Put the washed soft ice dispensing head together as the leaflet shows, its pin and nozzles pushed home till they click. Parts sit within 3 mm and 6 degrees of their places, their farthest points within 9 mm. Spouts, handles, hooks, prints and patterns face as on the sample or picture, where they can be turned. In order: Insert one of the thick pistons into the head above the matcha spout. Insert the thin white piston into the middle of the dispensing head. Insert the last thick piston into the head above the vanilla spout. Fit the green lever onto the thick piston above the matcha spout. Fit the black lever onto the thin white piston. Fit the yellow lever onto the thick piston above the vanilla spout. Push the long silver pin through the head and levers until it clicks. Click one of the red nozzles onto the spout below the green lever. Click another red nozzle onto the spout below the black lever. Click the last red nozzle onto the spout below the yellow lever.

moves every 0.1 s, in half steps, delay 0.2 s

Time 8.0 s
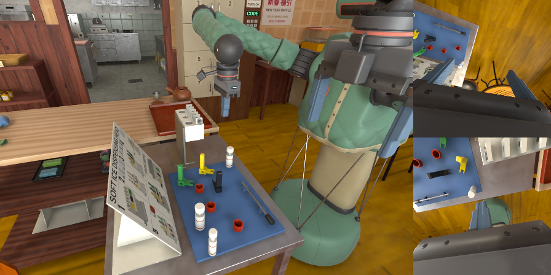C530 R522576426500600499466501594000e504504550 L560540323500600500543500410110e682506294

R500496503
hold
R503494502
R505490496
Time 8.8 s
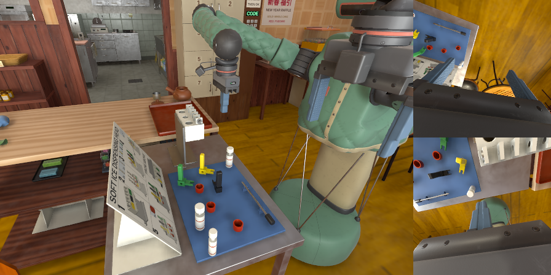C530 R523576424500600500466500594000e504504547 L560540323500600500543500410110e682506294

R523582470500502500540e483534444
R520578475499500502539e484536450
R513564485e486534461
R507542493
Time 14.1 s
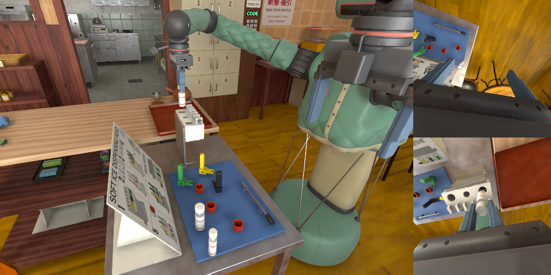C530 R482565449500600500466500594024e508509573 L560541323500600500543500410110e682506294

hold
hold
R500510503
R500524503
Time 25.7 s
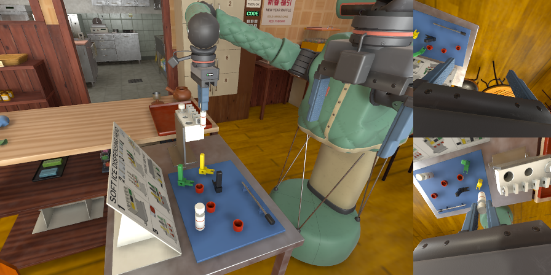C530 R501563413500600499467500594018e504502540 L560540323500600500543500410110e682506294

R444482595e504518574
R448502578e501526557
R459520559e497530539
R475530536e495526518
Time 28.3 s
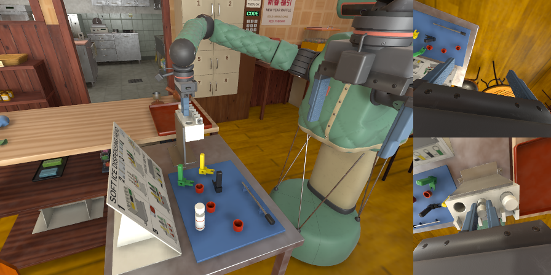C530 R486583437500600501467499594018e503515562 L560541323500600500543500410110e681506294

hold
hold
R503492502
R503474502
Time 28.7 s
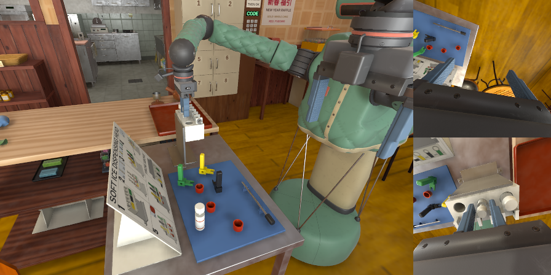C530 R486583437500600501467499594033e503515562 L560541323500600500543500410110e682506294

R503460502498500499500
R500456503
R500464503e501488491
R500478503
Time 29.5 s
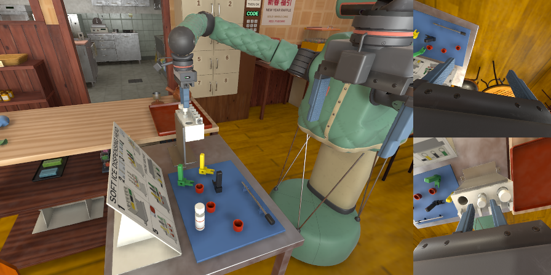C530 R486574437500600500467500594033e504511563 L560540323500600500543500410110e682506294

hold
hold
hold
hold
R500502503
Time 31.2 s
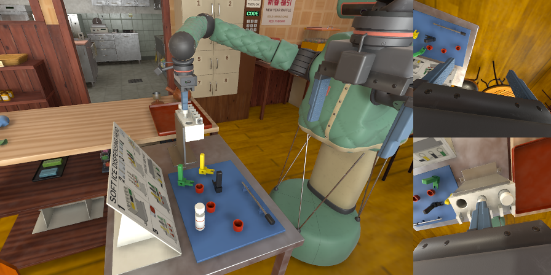C530 R486578437500600500467500594000e503514562 L560541323500600500543500410110e681506294

R516496421498500499540e486492419
R525494391496500499540e483496395
R529498379497500500535e484498379
R530504377e489504370
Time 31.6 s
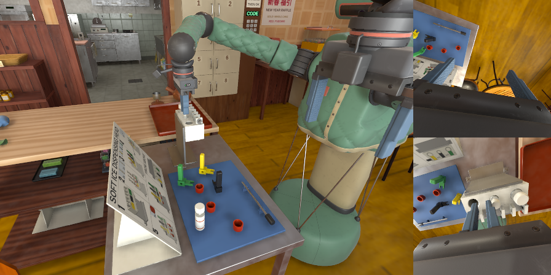C530 R488578423501600501467500594039e501511548 L560541322500600500543500410110e682506294

R527512377e493510368
R523520380e497518368
R521526383e501524369
R523530380e507530368
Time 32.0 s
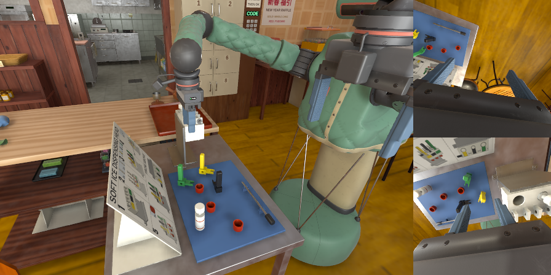C530 R494581397500600501467500594052e500511523 L560540323500600500543500410110e682505294

R525532381e513532370
R523534384e519536372
R521538386e524540371
R521542390
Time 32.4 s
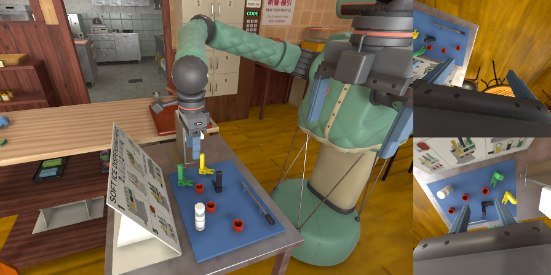C530 R498588371501600501467500594052e503515497 L560540323500600500543500410110e682505294

R519540406
R514536427
R510532451
R507526473
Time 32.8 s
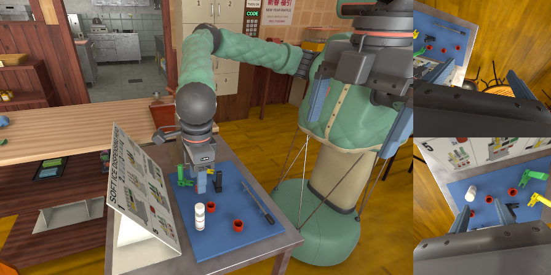C530 R502597351501600501467500594052e508522476 L560541323500600500543500410110e681505294

R501512491
hold
hold
hold
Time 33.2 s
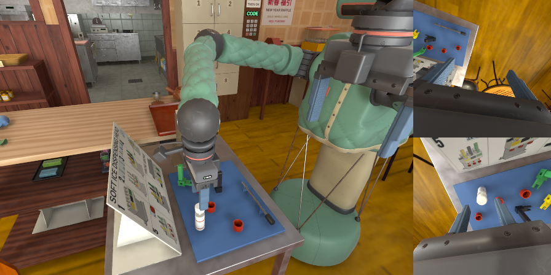C530 R503601347500600500467500594052e510525472 L560540323500600500543500410110e682505294

R500512503
R500528503
R500538503
R502534501
R500526503
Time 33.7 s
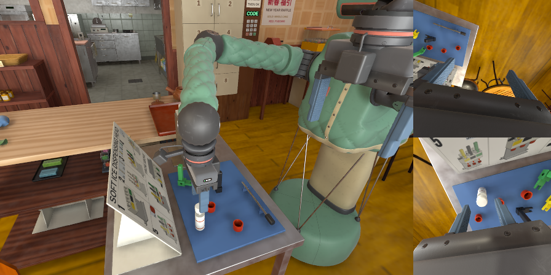C530 R503605347500600500467500594052e509528472 L560540323500600500543500410110e682505294

R500520503
R500510503
hold
R500498503
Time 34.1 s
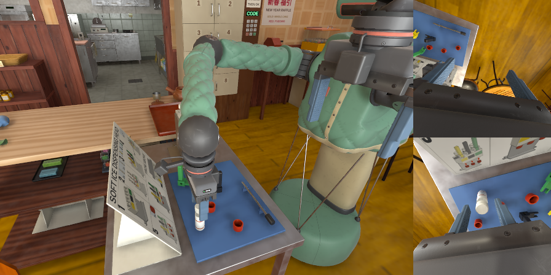C530 R503611346500600500467500594052e509531471 L560540323500600500543500410110e682505294

R500498503499500502460
R500498503499500502460
R500496503500500500460
R500496503500500500467
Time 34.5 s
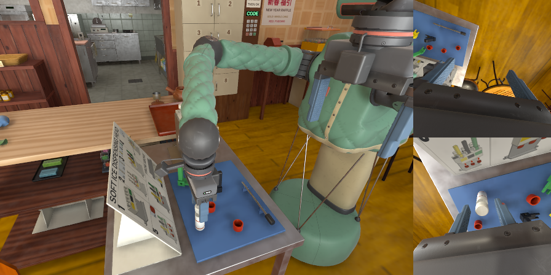C530 R503611346500600500467500594033e509531472 L560540323500600500543500410110e682505294

hold
hold
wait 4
R501472513e502494497
R498444528e497480515
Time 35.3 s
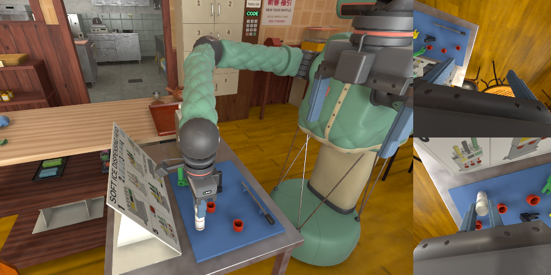C530 R503611347500600500467500594024e509531472 L560540323500600500543500410110e682505294

R492422553e489466541
R490418574e484462562
R487416591e481460577
R486422600e480466584
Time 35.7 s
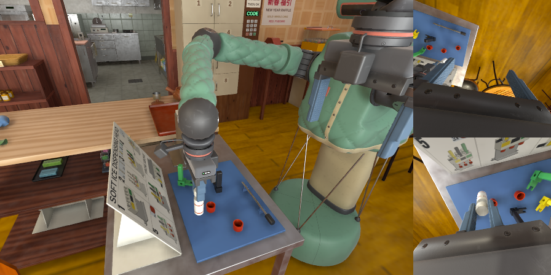C530 R501598356499600499467500594024e506522482 L560540323500600500543500410110e682505294

R485428605e483470588
R484432606e486472590
R485436609e489476592
R485440609e492478595
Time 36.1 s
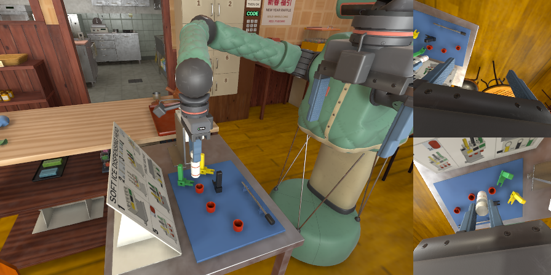C530 R498583377499600499467500594024e502512504 L560540323500600500543500410110e682505294

R484442611e495484594
R482444612e498486597
R484450613e500492598
R485454609e503494593
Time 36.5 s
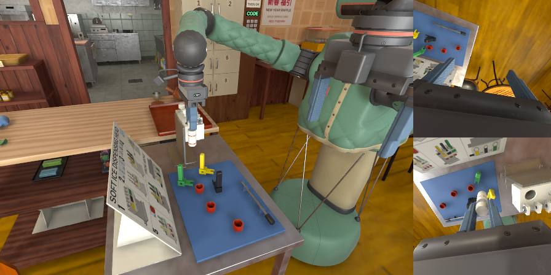C530 R494572400499600499467500594024e502507527 L560540323500600500543500410110e682506294

R487466596e504502578
R487476581e506504565
R492492558e501508540
R496504537e498512520
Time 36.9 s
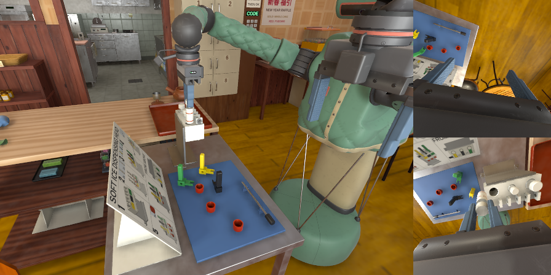C530 R491565420499600499467500594024e503505547 L560540323500600500543500410110e682506294

R497504518e497510505
hold
hold
hold
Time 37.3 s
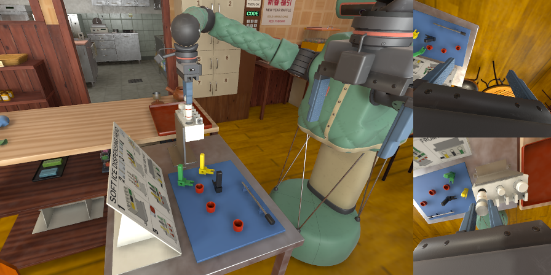C530 R490566425500600500467500594024e504506551 L560541323500600500543500410110e682506294

R502510504
R502522504
R502532504
R500536503502500501500
R500542503
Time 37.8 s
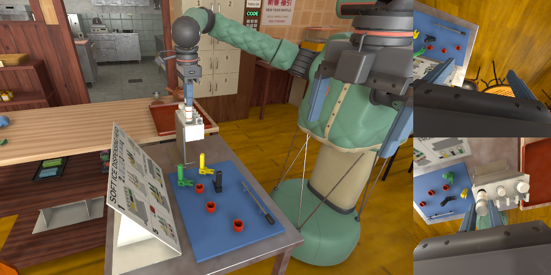C530 R491569425500600500467500594024e503508551 L560540323500600500543500410110e682506294

R500548503e490524486
R500568503e488532486
R498574503e486536488
R498572503e488532489
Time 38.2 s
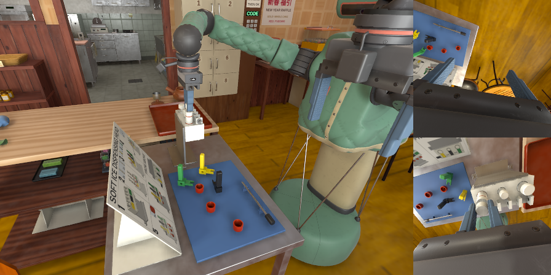C530 R491575425498600500467499594025e502510550 L561540323500600500543500410110e681506294

R499572504
R500556503
hold
hold
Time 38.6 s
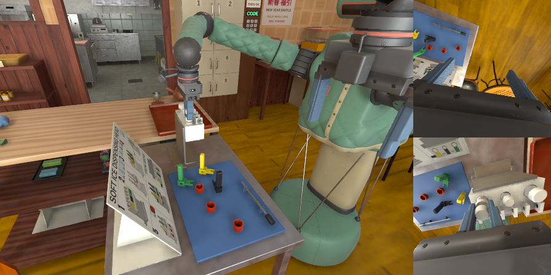C530 R491583425499600500467499594025e501513550 L560541323500600500543500410110e681506294

R502516504
R502502504500500500515
R502498504
hold
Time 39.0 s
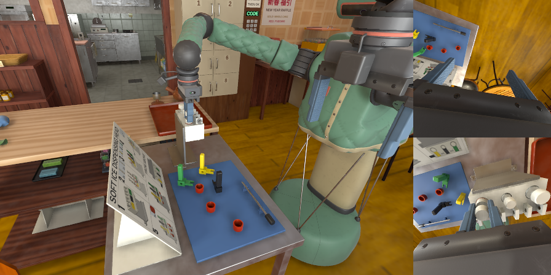C530 R491583425499600500467499594035e501513550 L560541323500600500543500410110e681506294

hold
R503488502
R502474501
R500458503500500497500
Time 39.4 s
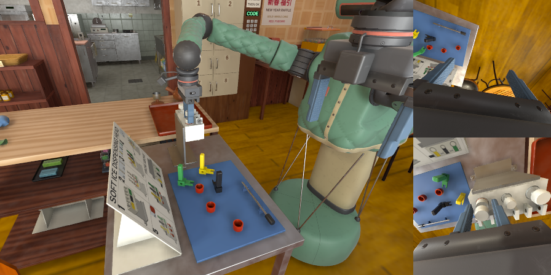C530 R491583425499600500467499594040e501513550 L560540323500600500543500410110e682506294

R500452503
R500456503
R500474503e501492491
hold
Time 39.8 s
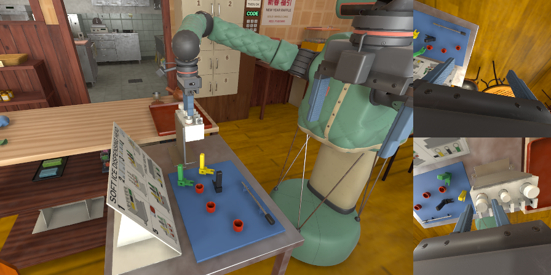C530 R491574425500600500467500594040e502510551 L560540323500600500543500410110e682506294

hold
R502498501500500500460
hold
hold
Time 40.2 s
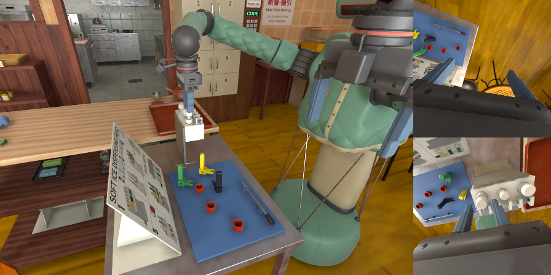C530 R491573425500600500467500594040e502509551 L560540323500600500543500410110e682506294

hold
hold
hold
hold
hold
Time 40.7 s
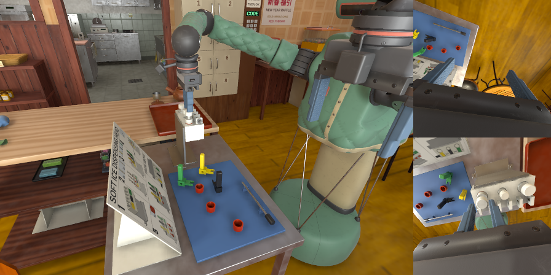C530 R491573425500600500467500594008e503509551 L560540323500600500543500410110e682506294

hold
R500506503
R500516503
R500528503
R502538504
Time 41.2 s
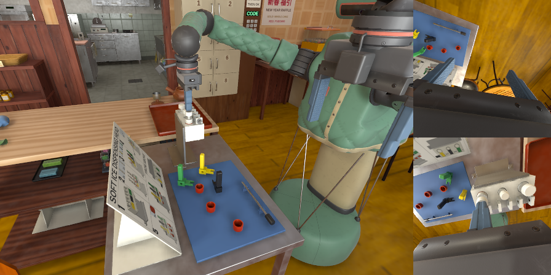C530 R491574425500600500467500594000e502510551 L560540323500600500543500410110e682506294

R502552504
R500564503
R500560503
hold
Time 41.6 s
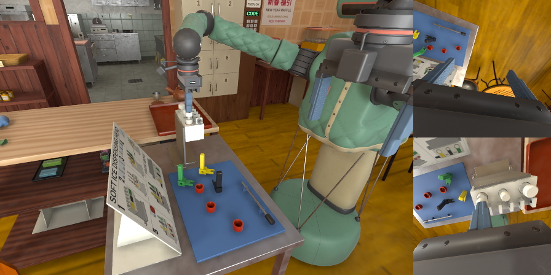C530 R491577425499600500467500594000e501512550 L561540323500600500543500410110e681506294

hold
hold
R499524487500504497500e494508477
R497510466500512497540e495498455
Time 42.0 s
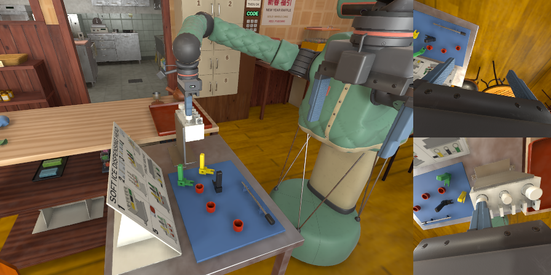C530 R491578425499600500467500594000e501512550 L560541323500600500543500410110e681506294

R492504428498524499540
R488506402497532500540
R501496506500500500500 L505496503
hold
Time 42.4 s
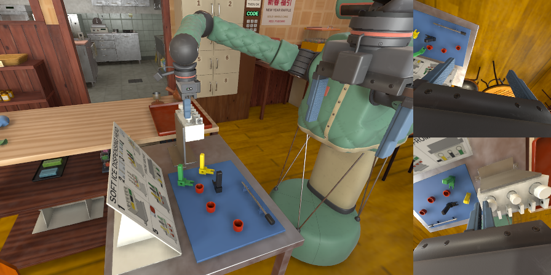C530 R490578418501600501473499596027e501510544 L560541322500600501543500410110e681506294

R500496514499500502465
hold
R503496500
hold
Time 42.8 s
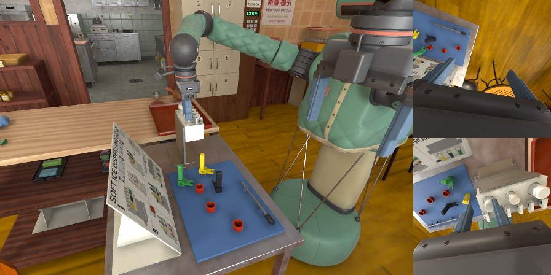C530 R490578421500600501473499596032e501510546 L560540324500600500543500410110e682506294

hold
R500484503
R500472503
R500468490498504499500
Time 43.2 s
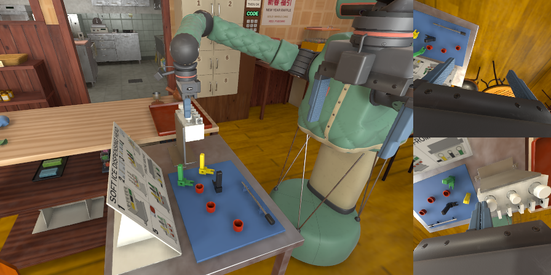C530 R490577420500600502473499596000e501510545 L560541323500600500543500410110e682506294

R498478474500508500540
R494502449500518500540
R490524427500528500540e492510414
R490548417498534499540e492518404
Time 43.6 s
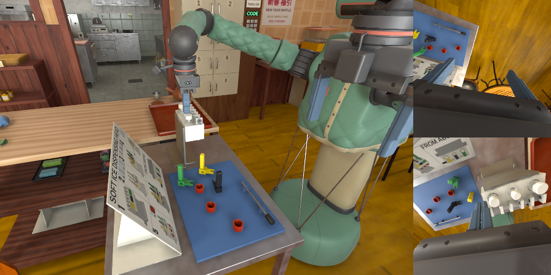C530 R489573414500600501479499598000e501508539 L560540323500600500543500410110e682506294

R491560418497536500524
R492570428499534502500
R492574438499532502500
R493570454499528502500
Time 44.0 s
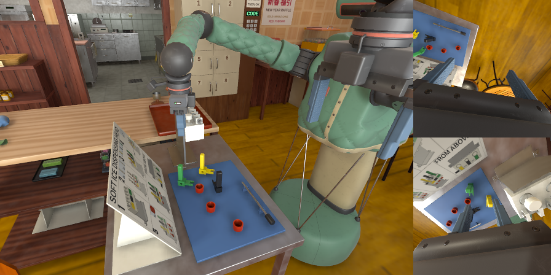C530 R487586397501600501505499600045e500512521 L560541323500600500543500410110e682506294

R496564471497522500500
R499550484497512500500
R501532496499504502500e498522479
R502516501e500512483
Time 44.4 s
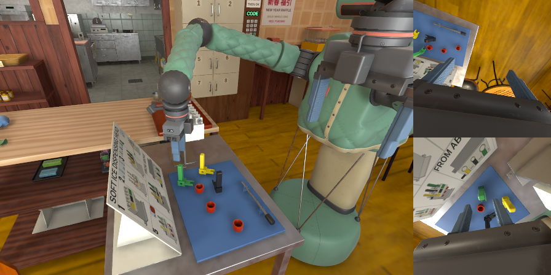C530 R486600389501600500520500598045e499519513 L560541323500600500543500410110e682506294

hold
hold
hold
hold
hold
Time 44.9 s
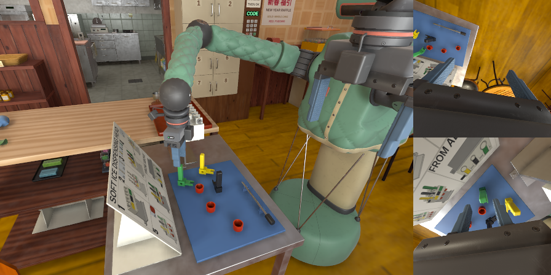C530 R486602389500600500521500598045e499519512 L560541323500600500543500410110e682506294

hold
R499496504
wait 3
R499514504
R500532507
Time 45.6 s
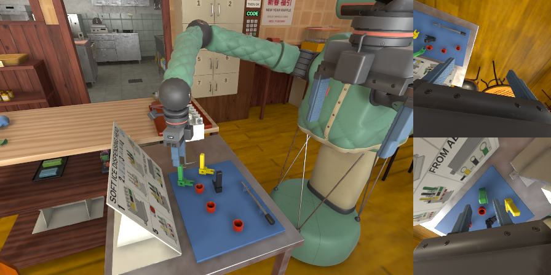C530 R485602389500600500521500598045e499519512 L560541323500600500543500410110e682506294

R500542507
R500538503
R500532503
R502524504
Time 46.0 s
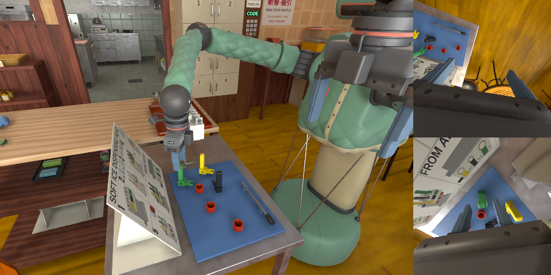C530 R485609390500600500521500598045e498523512 L560541323500600500543500410110e682506294

R502512504
hold
hold
R502498501500500500460
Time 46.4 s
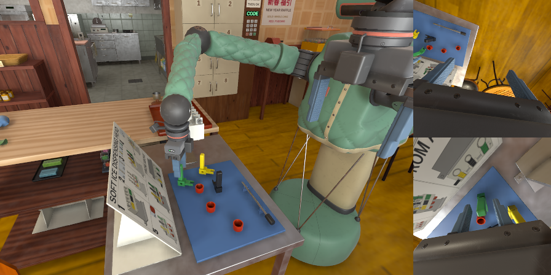C530 R485614390500600500521500598045e498525512 L560541323500600500543500410110e682506294

R502498501500500500460
R500498503500500500460
R500496503497500500476
hold
R500496503500500500500 L500496503
